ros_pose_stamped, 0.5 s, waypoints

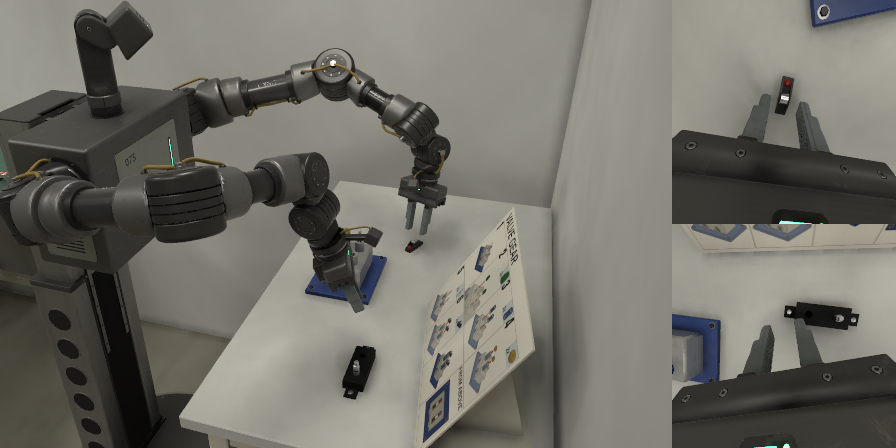R 607 -85 126, 35 13 -93, 33 -94 -1, 26. L 647 332 62, -7 -16 -98, -92 40 0, 32. Base. Camera 848 -981 830, -26 83 -50, 95 30 0
right_pose: {position: {x: 0.6067, y: -0.0848, z: 0.1259}, orientation: {x: -0.968, y: -0.166, z: -0.185, w: 0.035}}
right_gripper: {position: 0.0264}
left_pose: {position: {x: 0.6469, y: 0.3317, z: 0.0617}, orientation: {x: 0.545, y: -0.834, z: 0.050, w: 0.073}}
left_gripper: {position: 0.0321}
base: {forward: 0.0000, left: 0.0000, turn_left: 0.000}

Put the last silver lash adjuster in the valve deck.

right_pose: {position: {x: 0.6295, y: -0.1692, z: 0.0880}, orientation: {x: -0.972, y: -0.158, z: -0.171, w: 0.029}}
left_pose: {position: {x: 0.6467, y: 0.3322, z: 0.0617}, orientation: {x: 0.545, y: -0.834, z: 0.050, w: 0.073}}
